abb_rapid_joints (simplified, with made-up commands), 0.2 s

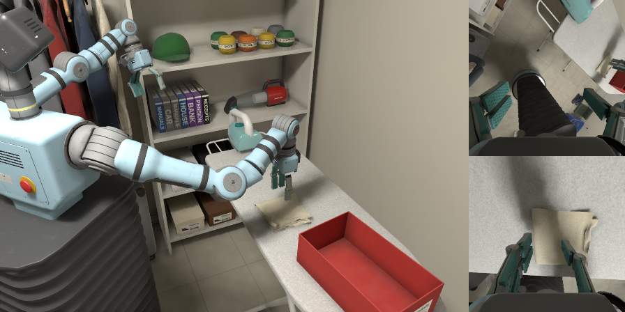R joints 39 52 69 45 -110 29, 404 -528 952, 8 1 -100, -71 -70 -7, 54. L joints 101 -13 14 25 -113 15, 520 17 1165, -8 -34 -94, -12 -93 35, 120. Torso joints 358. Camera -481 -766 1624, 78 36 -52, 40 -92 -3
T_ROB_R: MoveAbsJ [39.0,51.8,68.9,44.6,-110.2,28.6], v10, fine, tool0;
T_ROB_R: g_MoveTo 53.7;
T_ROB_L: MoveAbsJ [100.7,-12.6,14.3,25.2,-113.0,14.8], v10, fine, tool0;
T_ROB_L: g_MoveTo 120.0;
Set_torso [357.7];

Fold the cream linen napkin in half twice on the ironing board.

T_ROB_R: MoveAbsJ [39.7,48.4,69.1,41.5,-111.0,29.2], v150, fine, tool0;
T_ROB_R: g_MoveTo 32.8;
T_ROB_L: MoveAbsJ [101.3,-12.5,13.0,25.2,-112.4,14.5], v30, fine, tool0;
